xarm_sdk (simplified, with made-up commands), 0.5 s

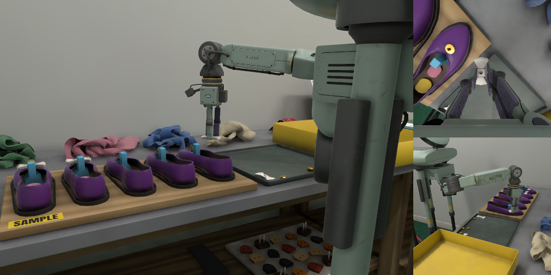R 761 -28 928, 0 0 -100, 71 -70 0, 20. Base. Camera -140 474 1131, 86 -46 -21, -47 -88 1
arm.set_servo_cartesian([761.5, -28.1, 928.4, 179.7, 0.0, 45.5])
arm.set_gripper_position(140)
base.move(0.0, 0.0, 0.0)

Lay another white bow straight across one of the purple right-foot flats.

arm.set_servo_cartesian([753.3, 99.6, 950.9, 180.0, 0.3, 67.8])
arm.set_gripper_position(112)
base.move(-0.1, 0.0, 0.0)
